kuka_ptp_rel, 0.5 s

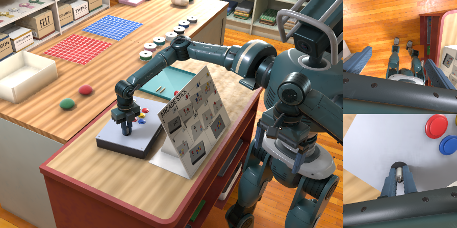R joints 52 79 -69 81 -95 72 -84, 401 -540 70, 0 -1 -100, -100 6 0, 14. L joints 111 38 -75 103 -66 113 -108, 389 149 426, 0 0 -100, 0 -100 0, 110. Torso joints 499. Base. Camera 1089 527 1114, -53 -60 -60, -76 64 2

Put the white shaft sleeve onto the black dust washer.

R: PTP_REL {A1 0.12, A2 0.25, A3 0.10, A4 0.37, A5 0.02, A6 0.22, A7 0.13}
R: GRIP(30.1)
L: PTP_REL {A1 0.01, A2 0.11, A3 0.04, A4 0.10, A5 0.04, A6 0.00, A7 0.01}
